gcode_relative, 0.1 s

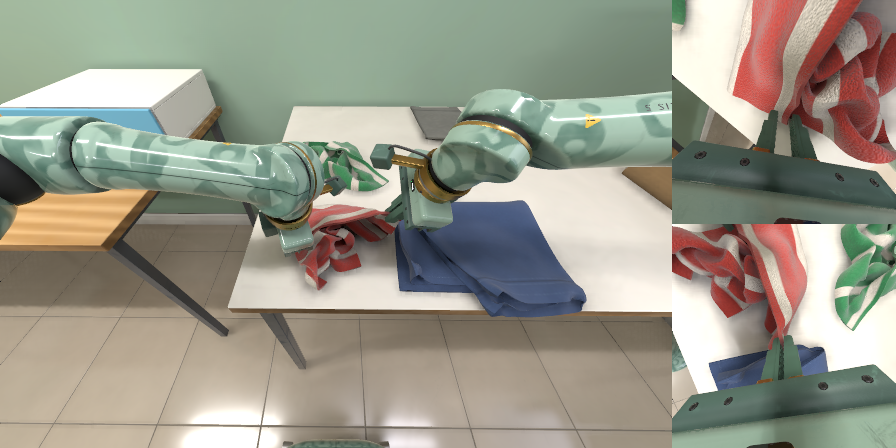R 533 -105 82, 36 25 -90, 93 -1 37, 3. L 521 87 29, 32 13 -94, -88 -32 -34, 18. Base. Head 0 49. Camera 244 0 384, 66 0 -75, 0 -100 0

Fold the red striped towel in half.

T1 G91 G1 X0.0 Y0.0 Z0.0 A0.0 B0.0 C0.0 S1.2
T2 G91 G1 X-1.5 Y-0.6 Z-0.7 A0.0 B0.0 C0.0 S15.9
